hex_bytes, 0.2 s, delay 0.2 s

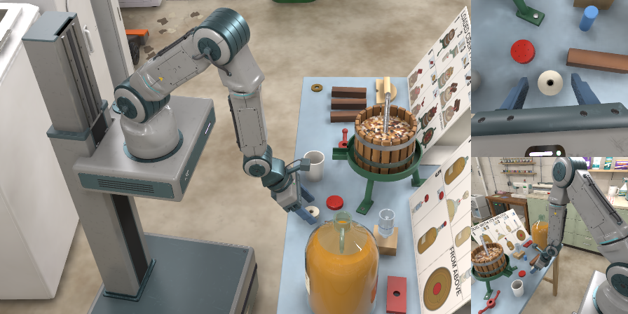R 77 1257 1183, 56 83 -1, -2 0 -100, 68. Camera 1296, -6 66 74, 100 9 0

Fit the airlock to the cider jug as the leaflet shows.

80080080080080080060A
